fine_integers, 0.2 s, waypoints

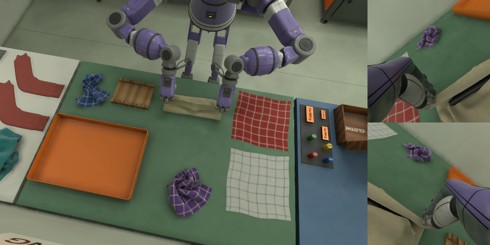R 528 -117 91, 0 0 -100, 100 0 0, 0, tips 14 39 125, 21 48 125, 4 49 125, -13 47 122. L 528 116 90, 1 0 -100, -100 0 -1, 0, tips 16 -37 125, 22 -49 125, 4 -47 126, -12 -47 122. Base. Camera 992 16 971, -37 -5 -93, -18 98 2
52799,-11747,9082,22235,22173,12,0,1412,3910,12525,2058,4850,12489,418,4947,12543,-1271,4717,12202,52831,11645,8965,-22131,22216,-115,0,1552,-3693,12469,2170,-4928,12528,409,-4677,12565,-1236,-4703,12183,0,0,0

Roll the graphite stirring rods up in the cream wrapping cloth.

50314,-11712,8182,22250,22205,-63,0,1562,5198,12112,1999,4228,12227,385,4666,12356,-1267,4791,12195,50420,11613,8165,-22137,22241,-55,0,1595,-4809,12112,2051,-4203,12322,395,-4444,12436,-1237,-4697,12184,0,6,0
